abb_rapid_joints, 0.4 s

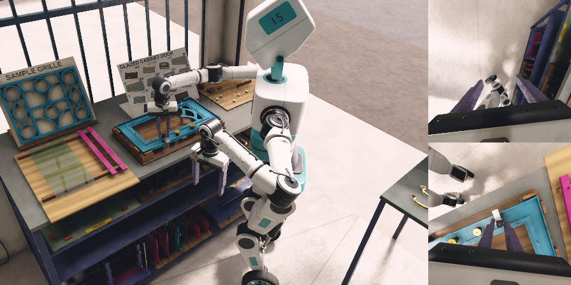R joints 84 -7 -75 51 76 -99 -52, 538 47 91, 0 0 -100, 95 30 0, 27. L joints 102 102 -80 131 103 -108 -79, 260 419 169, 0 0 -100, 94 -35 0, 95. Torso joints 372. Base. Camera 114 1371 1123, 11 -78 -61, -98 -17 4
T_ROB_R: MoveAbsJ [84.3,-6.6,-75.0,50.9,75.6,-98.6,-51.7], vmax, fine, tool0;
T_ROB_R: g_MoveTo 27.0;
T_ROB_L: MoveAbsJ [102.2,101.6,-80.0,130.8,102.9,-108.1,-79.4], vmax, fine, tool0;
T_ROB_L: g_MoveTo 94.8;
Set_torso [371.7];
Set_base [0.0,0.0,0.0];

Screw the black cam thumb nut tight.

T_ROB_R: MoveAbsJ [85.0,-6.4,-76.6,50.9,77.1,-97.9,-102.7], vmax, fine, tool0;
T_ROB_L: MoveAbsJ [102.1,101.6,-80.0,130.8,102.8,-108.1,-79.4], vmax, fine, tool0;
